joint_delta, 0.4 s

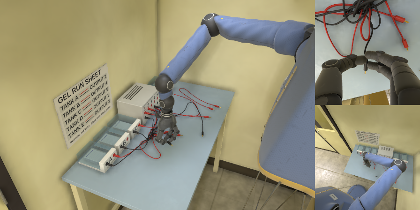R joints 86 28 -117 107 -63 -11 -85, 651 -102 55, -1 0 -100, -32 -95 0, 0, tips 0 -13 159, 15 3 159, -15 10 160. Torso joints 907. Base. Camera 136 843 1016, 43 -71 -55, -86 -51 -2

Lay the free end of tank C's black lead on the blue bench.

R477474541467472497727500t500509495i500495497m500493497 B500500500
